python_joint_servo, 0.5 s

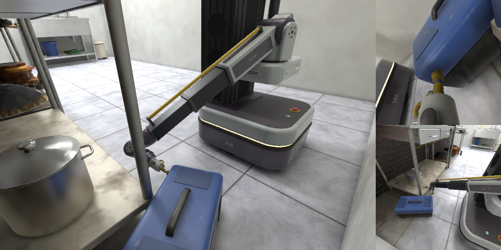R joints 108 61 187 183 55 -106 83, -5 -656 146, 91 24 -34, 4 -86 -52, 0. Torso joints 130. Camera 451 -1000 669, -63 62 -47, 71 70 -3
arm.servo_j([1.887, 1.056, 0.187, 0.183, 0.964, -1.857, 1.444])
arm.gripper.move(0.000)
torso.move(0.130)

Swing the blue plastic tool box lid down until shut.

arm.servo_j([1.891, 1.048, 0.190, 0.186, 0.979, -1.862, 1.447])
arm.gripper.move(0.040)
